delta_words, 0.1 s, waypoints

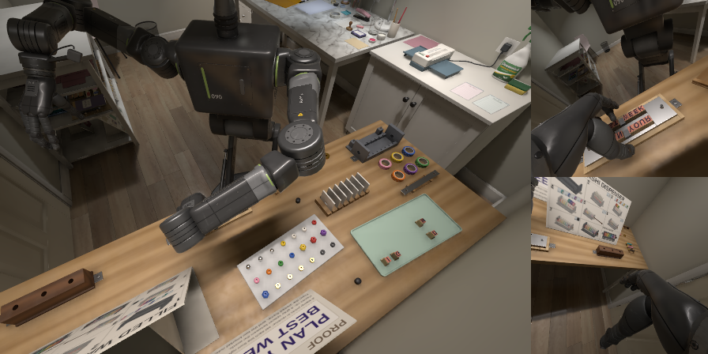R -548 454 493, 0 100 0, -15 0 -99, 96, tips 15 -12 123, 21 106 124, 4 106 125, -13 107 122, -28 104 102. L -164 634 324, 18 97 13, 45 4 -89, 66, tips 16 -8 126, 18 -103 125, 4 -75 119, -10 -42 60, -21 -40 54. Base. Camera 694, 0 81 59, 100 0 0

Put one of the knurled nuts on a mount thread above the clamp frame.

R right 0 tipaway 0t500500500i500500500r500500500 L right 0 tipaway 0 open 4t500520497i498497499m502532457r500503504l500500503 B500500500
